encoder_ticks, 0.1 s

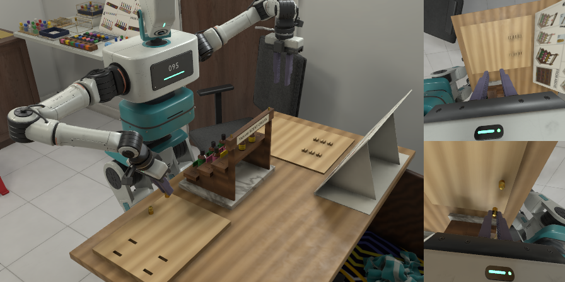R joints 99 82 -110 121 -70 65 -63, 346 -254 68, -3 46 -89, -100 -7 0, 14. L joints 134 55 -111 102 117 -101 140, 413 290 282, 0 0 -100, 100 8 0, 32. Torso joints 344. Base. Camera 1243 -1005 922, -58 64 -51, 75 66 -3
3171,2977,801,3423,1252,2790,1337,14,3574,2675,782,3213,3378,904,3639,32,344,0,0,2048

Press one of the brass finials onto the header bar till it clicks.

3239,2904,794,3426,1282,2794,1417,0,3574,2675,783,3213,3378,904,3640,32,344,0,0,2048
